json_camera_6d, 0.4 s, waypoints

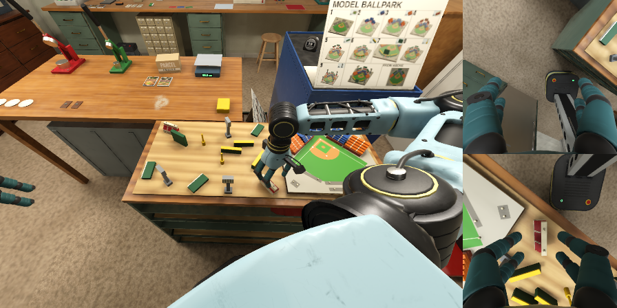R 135 69 565, 7 67 74, -81 47 -35, 53, tips 18 -35 131, 19 34 131, -19 34 131, -19 -34 131. L -480 111 333, 0 61 79, 85 -42 32, 112, tips 19 66 131, 19 -66 131, -19 -66 131, -19 66 131. Base. Head -32 53. Camera 580, 0 -61 -80
{"right": {"position": [0.135, 0.069, 0.565], "rotation": [0.580, 0.578, -0.574, -0.812, 0.467, -0.350], "gripper": 0.053, "thumb": [0.018, -0.035, 0.131], "index": [0.019, 0.034, 0.131], "middle": [-0.019, 0.034, 0.131], "ring": [-0.019, -0.034, 0.131]}, "left": {"position": [-0.480, 0.111, 0.333], "rotation": [-0.531, -0.674, 0.514, 0.848, -0.422, 0.322], "gripper": 0.112, "thumb": [0.019, 0.066, 0.131], "index": [0.019, -0.066, 0.131], "middle": [-0.019, -0.066, 0.131], "ring": [-0.019, 0.066, 0.131]}, "base": [0.000, 0.000, 0.000], "head": [-0.560, 0.918]}

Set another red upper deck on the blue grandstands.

{"right": {"position": [0.135, 0.073, 0.567], "rotation": [0.583, 0.579, -0.570, -0.810, 0.467, -0.355], "gripper": 0.053, "thumb": [0.018, -0.035, 0.131], "index": [0.019, 0.035, 0.131], "middle": [-0.019, 0.035, 0.131], "ring": [-0.019, -0.035, 0.131]}, "left": {"position": [-0.479, 0.111, 0.333], "rotation": [-0.531, -0.674, 0.513, 0.848, -0.422, 0.321], "gripper": 0.112, "thumb": [0.019, 0.066, 0.131], "index": [0.019, -0.066, 0.131], "middle": [-0.019, -0.066, 0.131], "ring": [-0.019, 0.066, 0.131]}, "base": [0.000, 0.000, 0.001], "head": [-0.543, 0.919]}
